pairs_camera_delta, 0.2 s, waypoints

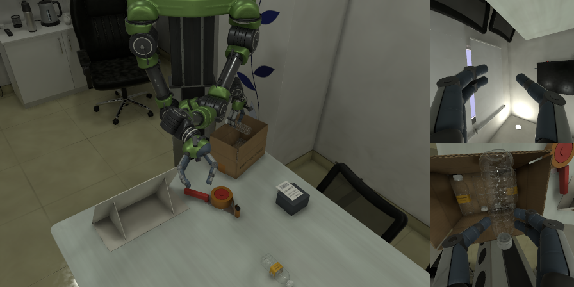R 108 -106 1934, -13 85 51, -61 34 -72, 37, tips 0 -27 145, 12 27 146, -12 27 146. L -52 114 1122, 7 88 -47, 99 -10 -6, 48, tips 0 33 146, 12 -32 146, -12 -32 147. Base. Camera 2131, 2 -78 -62

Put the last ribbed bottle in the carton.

R: position x=-8 y=+54 z=+31 rotation rx=+0.0 ry=+0.0 rz=+0.1 grip=-15 thumb thumb_x=+0 thumb_y=+9 thumb_z=-2 index index_x=+0 index_y=-7 index_z=-2 middle middle_x=+0 middle_y=-7 middle_z=-2 | L: position x=+0 y=+0 z=+0 rotation rx=+0.1 ry=+0.0 rz=+0.0 grip=+1 index index_x=+0 index_y=+0 index_z=+0 middle middle_x=+0 middle_y=+0 middle_z=+0 | base forward=+0 left=+0 turn_left=+0.0
